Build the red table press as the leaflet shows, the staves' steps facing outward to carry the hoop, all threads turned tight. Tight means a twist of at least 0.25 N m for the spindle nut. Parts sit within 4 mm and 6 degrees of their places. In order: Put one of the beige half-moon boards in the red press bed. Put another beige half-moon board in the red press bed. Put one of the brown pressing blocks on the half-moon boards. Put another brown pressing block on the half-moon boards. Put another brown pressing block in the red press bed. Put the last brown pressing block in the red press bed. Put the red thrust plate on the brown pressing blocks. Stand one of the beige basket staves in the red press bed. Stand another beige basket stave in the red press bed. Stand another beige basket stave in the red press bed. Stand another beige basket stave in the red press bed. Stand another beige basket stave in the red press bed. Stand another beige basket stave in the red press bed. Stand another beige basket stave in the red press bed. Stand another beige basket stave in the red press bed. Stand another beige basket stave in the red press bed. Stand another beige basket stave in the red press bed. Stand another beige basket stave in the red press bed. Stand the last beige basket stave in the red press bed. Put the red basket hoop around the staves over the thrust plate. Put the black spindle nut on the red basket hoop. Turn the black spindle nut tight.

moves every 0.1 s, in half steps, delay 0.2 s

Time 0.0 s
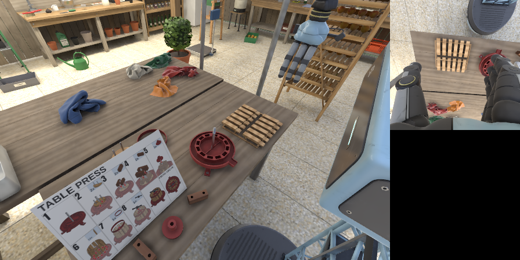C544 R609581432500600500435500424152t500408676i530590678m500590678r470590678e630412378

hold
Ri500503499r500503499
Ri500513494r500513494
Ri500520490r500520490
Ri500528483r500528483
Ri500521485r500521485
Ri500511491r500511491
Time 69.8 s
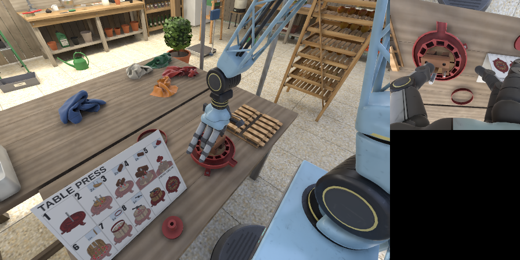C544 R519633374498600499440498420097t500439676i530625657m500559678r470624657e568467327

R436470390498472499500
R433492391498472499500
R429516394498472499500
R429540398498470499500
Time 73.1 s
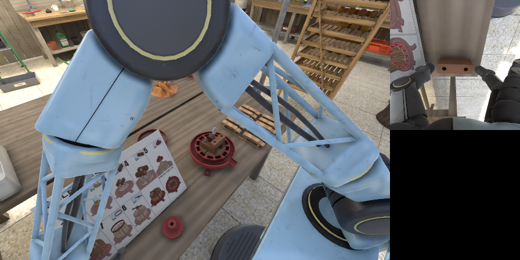C544 R440675261502600498571498429097t500439676i530625657m500559678r470624657e490512304

hold
hold
hold
Rt500501500m500498500
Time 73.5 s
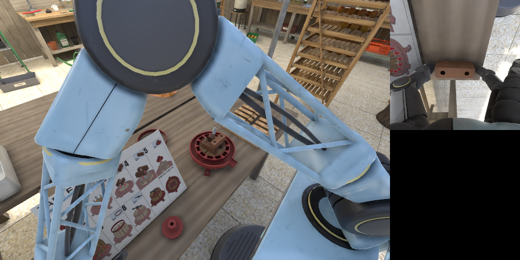C544 R439677261502600498571498429097t500439676i530625657m500559678r470624657e489513303

Rt500505500m500495500
Rt500508500m500491500
Rt500511500m500489500
Rm500495500
Rt500501500m500499500
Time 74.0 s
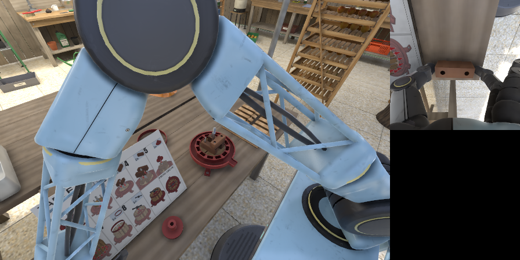C544 R439677261502600498571498429082t500445676i530625657m500551678r470624657e489513303

Rt500498500i500499501m500492500r500499501
Rt500503500i500495504m500484499r500495504
Rt500508499i500491508m500480497r500491507
Rt500510499m500484497r500492506
R500498500t500514499i500492506m500482497r500492506
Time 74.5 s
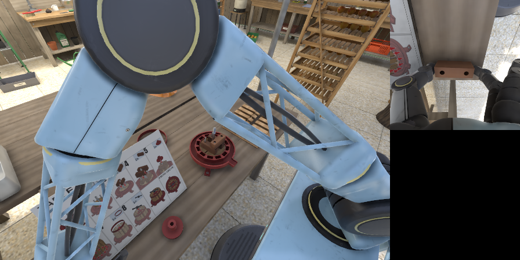C544 R439677261502600498571498429079t500445676i530621660m500547678r470621660e489513303

R500484500i500492506r500492505e508488493
R502468505i500492506r500492505e519476499
R509448525500506500500i500492505r500492505e532462520
R513436553500512500500i500496502r500492505e546450537
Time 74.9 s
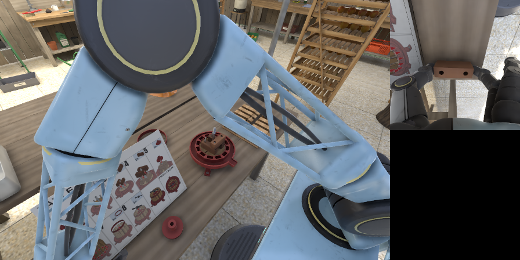C544 R439675261502600498571498429078t500445676i530612667m500547678r470610668e491510303

R522430579500520500500i500499501r500492505e558442548
R529432595502526501500i500496502r500492504e565440552
R536436603502530501500e571440549
R540438605500532500500i500498501r500496502e574444544
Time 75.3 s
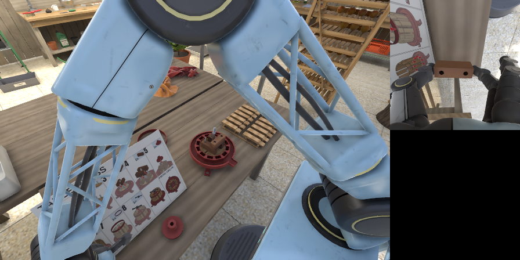C544 R443661274501600498562498422078t500445676i530607671m500547678r470601673e504497312

R543442602501534498500i500497501r500497501
R548444603501538498500
R552448603501540498500
R557450603501542498500i500496502
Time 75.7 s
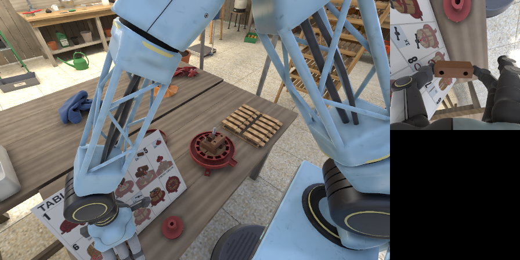C544 R452648297500600499541499409078t500445676i530601674m500547678r470595676e521485321

R559454602501544498500i500495502
R559456602501546498500
R562458602501546498500
R562460602500544500500
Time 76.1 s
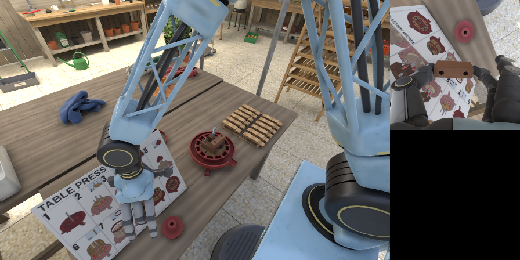C544 R466636322500600499504499400078t500445676i530595676m500547678r470595676e538476325

R563464604500542500500
R562468606501542498500
R561472608501540498500
R558474609501536498500
